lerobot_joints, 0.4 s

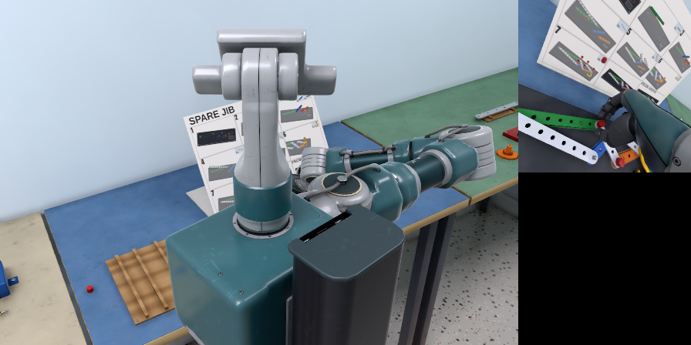R joints 93 98 -115 125 40 -53 68, 410 -404 841, 0 -1 -100, 93 -36 1, 20, tips 15 30 125, 24 63 126, 7 65 126, -10 41 62, -22 40 55. Torso joints 647. Base. Camera -350 329 1615, 66 -54 -53, -64 -76 -2
{"j1.pos": 92.7, "j2.pos": 98.1, "j3.pos": -114.5, "j4.pos": 125.0, "j5.pos": 40.3, "j6.pos": -52.9, "j7.pos": 67.6, "grip.pos": 20, "thumb_x.pos": 14.8, "thumb_y.pos": 29.8, "thumb_z.pos": 125.0, "index_x.pos": 23.5, "index_y.pos": 63.4, "index_z.pos": 125.6, "middle_x.pos": 6.8, "middle_y.pos": 65.4, "middle_z.pos": 125.6, "ring_x.pos": -10.2, "ring_y.pos": 41.0, "ring_z.pos": 61.6, "little_x.pos": -21.9, "little_y.pos": 40.2, "little_z.pos": 55.4, "t1.pos": 646.7, "forward.pos": 0.0, "left.pos": 0.0, "turn_left.pos": 0.0}

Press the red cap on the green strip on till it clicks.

{"j1.pos": 93.2, "j2.pos": 98.4, "j3.pos": -113.0, "j4.pos": 125.1, "j5.pos": 42.3, "j6.pos": -54.0, "j7.pos": 65.8, "grip.pos": 21, "thumb_x.pos": 14.9, "thumb_y.pos": 29.0, "thumb_z.pos": 125.0, "index_x.pos": 23.5, "index_y.pos": 64.4, "index_z.pos": 125.6, "middle_x.pos": 6.7, "middle_y.pos": 64.8, "middle_z.pos": 125.6, "ring_x.pos": -10.2, "ring_y.pos": 39.5, "ring_z.pos": 64.5, "little_x.pos": -21.8, "little_y.pos": 40.3, "little_z.pos": 57.0, "t1.pos": 646.8, "forward.pos": 0.0, "left.pos": -0.1, "turn_left.pos": 0.0}
